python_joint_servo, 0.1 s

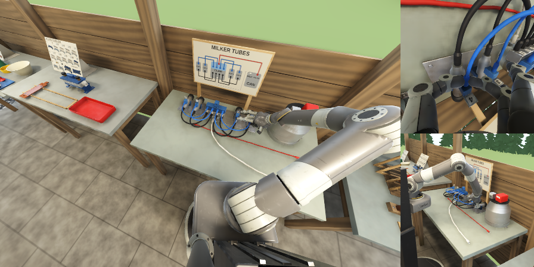R joints 64 57 41 104 7 23 -125, 646 -183 86, 49 39 -78, 25 80 55, 6, tips 0 -17 157, 30 95 177, 0 12 159, -30 94 177. Torso joints 826. Base. Head 2 56. Camera 9 160 863, 56 2 -83, 3 -100 0
arm.servo_j([1.124, 0.992, 0.716, 1.806, 0.117, 0.407, -2.180])
arm.gripper.move(0.006)
arm.move_thumb(0.000, -0.017, 0.157)
arm.move_index(0.030, 0.095, 0.177)
arm.move_middle(0.000, 0.012, 0.159)
arm.move_ring(-0.030, 0.094, 0.177)
torso.move(0.826)
base.move(0.000, 0.000, 0.000)
head.move(0.035, 0.978)

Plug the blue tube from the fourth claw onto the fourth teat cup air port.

arm.servo_j([1.111, 0.993, 0.712, 1.780, 0.112, 0.421, -2.180])
arm.gripper.move(0.000)
arm.move_thumb(0.000, -0.001, 0.147)
arm.move_index(0.030, 0.094, 0.177)
arm.move_middle(0.000, -0.013, 0.141)
head.move(0.035, 0.976)
